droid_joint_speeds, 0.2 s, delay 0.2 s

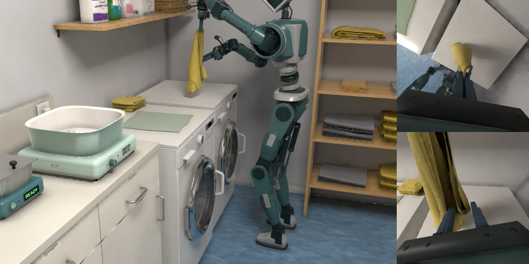R joints 46 22 -57 117 2 -80 40, 540 -35 239, 88 18 -44, 30 -93 21, 37. L joints 119 2 -97 52 112 -99 78, 543 6 417, 11 0 -99, 46 -89 5, 3. Torso joints 478. Base. Camera -646 2468 703, 42 -85 -32, -90 -44 0

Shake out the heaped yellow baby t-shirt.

[0.00, 0.00, 0.00, 0.00, 0.00, 0.00, 0.00, 1.00, 0.00, 0.00, 0.00, 0.00, 0.00, 0.00, 0.00, 1.00, 0.000, 0.000, 0.000, 0.00]
